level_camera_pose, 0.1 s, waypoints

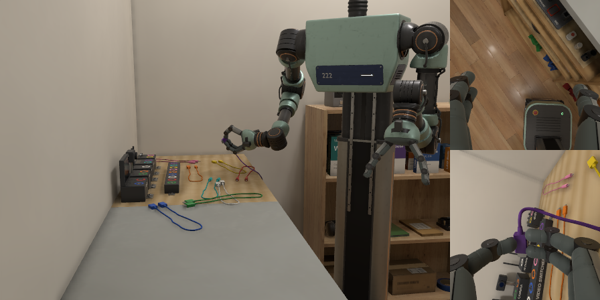R -2 286 1876, -87 9 49, 25 93 27, 10, tips 0 -18 131, 12 8 132, -12 8 132. L 451 278 1172, -22 91 -34, -83 0 55, 126, tips 0 75 145, 12 -74 147, -12 -74 147. Base. Camera 1228, 0 17 99, 100 1 0
R500572719413509549525593527010t500500500i500500500m500500500 L613570543478591466417500555126t500500500i500500500m500500500 B500500500

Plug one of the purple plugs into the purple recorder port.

R500571719413509549525593527000t500523481i500482488m500482489 L613570543478592467417500555126
